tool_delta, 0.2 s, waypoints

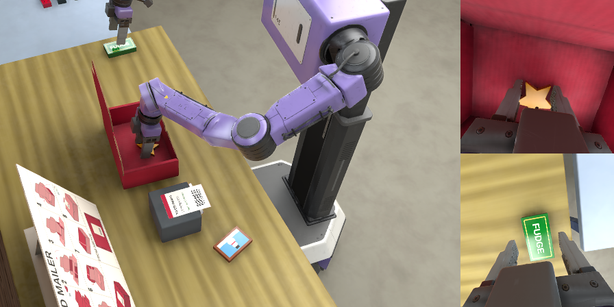R -298 1192 1447, -19 98 -9, -44 0 90, 70. L -171 1244 1005, -19 98 -7, -35 0 94, 50. Base. Camera 2044, 5 78 62, 100 -7 0

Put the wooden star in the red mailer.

R500500500 L499500501500500499502 B500500500
